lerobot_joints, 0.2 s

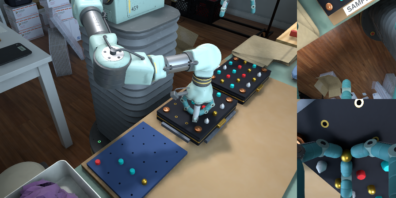R joints 75 29 -89 99 -137 104 97, 488 -118 64, 0 0 -100, -51 86 0, 16, tips 0 -16 132, 14 8 132, -14 8 132. L joints 105 65 -80 131 -116 130 -68, 343 296 304, 0 0 -100, 0 -100 0, 142, tips 0 82 147, 71 -41 147, -71 -41 147. Torso joints 332. Base. Camera 796 -679 661, -53 55 -64, 72 70 1
{"right_j1.pos": 74.8, "right_j2.pos": 29.3, "right_j3.pos": -88.6, "right_j4.pos": 98.9, "right_j5.pos": -136.7, "right_j6.pos": 103.8, "right_j7.pos": 96.7, "right_grip.pos": 11, "right_thumb_x.pos": 0.0, "right_thumb_y.pos": -15.8, "right_thumb_z.pos": 132.1, "right_index_x.pos": 13.8, "right_index_y.pos": 7.9, "right_index_z.pos": 131.8, "right_middle_x.pos": -14.0, "right_middle_y.pos": 8.0, "right_middle_z.pos": 132.2, "left_j1.pos": 104.9, "left_j2.pos": 64.9, "left_j3.pos": -79.9, "left_j4.pos": 130.6, "left_j5.pos": -116.4, "left_j6.pos": 129.8, "left_j7.pos": -68.1, "left_grip.pos": 100, "left_thumb_x.pos": 0.0, "left_thumb_y.pos": 82.0, "left_thumb_z.pos": 146.6, "left_index_x.pos": 71.1, "left_index_y.pos": -41.1, "left_index_z.pos": 146.5, "left_middle_x.pos": -71.1, "left_middle_y.pos": -41.0, "left_middle_z.pos": 146.5, "t1.pos": 331.8, "forward.pos": 0.0, "left.pos": 0.0, "turn_left.pos": 0.0}

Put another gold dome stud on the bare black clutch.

{"right_j1.pos": 74.8, "right_j2.pos": 29.3, "right_j3.pos": -88.6, "right_j4.pos": 99.0, "right_j5.pos": -136.7, "right_j6.pos": 103.8, "right_j7.pos": 96.7, "right_grip.pos": 13, "right_thumb_x.pos": 0.0, "right_thumb_y.pos": -17.6, "right_thumb_z.pos": 132.0, "right_index_x.pos": 14.8, "right_index_y.pos": 8.6, "right_index_z.pos": 131.8, "right_middle_x.pos": -15.4, "right_middle_y.pos": 8.5, "right_middle_z.pos": 132.2, "left_j1.pos": 104.9, "left_j2.pos": 64.8, "left_j3.pos": -79.9, "left_j4.pos": 130.6, "left_j5.pos": -116.4, "left_j6.pos": 129.8, "left_j7.pos": -68.1, "left_grip.pos": 100, "left_thumb_x.pos": 0.0, "left_thumb_y.pos": 82.0, "left_thumb_z.pos": 146.6, "left_index_x.pos": 71.1, "left_index_y.pos": -41.1, "left_index_z.pos": 146.5, "left_middle_x.pos": -71.1, "left_middle_y.pos": -41.0, "left_middle_z.pos": 146.5, "t1.pos": 331.8, "forward.pos": 0.0, "left.pos": 0.1, "turn_left.pos": 0.0}
